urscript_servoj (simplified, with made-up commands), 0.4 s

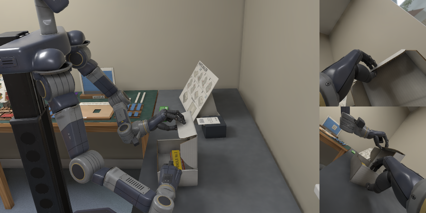R joints 50 29 -18 46 87 -108 -109, 447 -263 66, 21 69 -69, 18 67 72, 47, tips 15 16 124, 24 77 125, 7 78 125, -10 41 66, -21 39 59. L joints -3 34 -84 74 -76 -79 104, 521 -108 215, 94 -7 -33, -33 2 -94, 9, tips 15 -37 123, 24 -60 127, 4 -61 126, -10 -41 56, -22 -41 52. Torso joints 600. Base. Camera 370 -1127 749, 6 91 -40, 100 -9 -5
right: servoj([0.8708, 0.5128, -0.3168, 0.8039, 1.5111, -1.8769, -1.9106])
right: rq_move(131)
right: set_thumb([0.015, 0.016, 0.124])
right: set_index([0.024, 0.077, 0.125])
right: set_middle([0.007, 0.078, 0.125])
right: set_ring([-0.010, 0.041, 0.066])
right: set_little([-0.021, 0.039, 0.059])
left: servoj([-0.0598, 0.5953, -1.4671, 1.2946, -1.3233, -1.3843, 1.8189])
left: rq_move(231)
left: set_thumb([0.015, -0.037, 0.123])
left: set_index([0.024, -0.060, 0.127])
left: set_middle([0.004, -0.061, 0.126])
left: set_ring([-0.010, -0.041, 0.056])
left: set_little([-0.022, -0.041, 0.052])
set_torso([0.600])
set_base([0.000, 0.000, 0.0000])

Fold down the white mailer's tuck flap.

right: servoj([0.8709, 0.5104, -0.3226, 0.8001, 1.4924, -1.8665, -1.9113])
right: rq_move(170)
right: set_thumb([0.015, 0.016, 0.125])
right: set_index([0.024, 0.075, 0.125])
right: set_middle([0.006, 0.063, 0.121])
right: set_ring([-0.010, 0.041, 0.067])
left: servoj([-0.0615, 0.5651, -1.4272, 1.3369, -1.2122, -1.3457, 1.7379])
left: rq_move(106)
left: set_thumb([0.015, -0.014, 0.124])
left: set_index([0.023, -0.086, 0.123])
left: set_middle([0.007, -0.084, 0.123])
left: set_ring([-0.010, -0.040, 0.062])
left: set_little([-0.021, -0.040, 0.056])
set_base([0.000, 0.000, -0.0002])
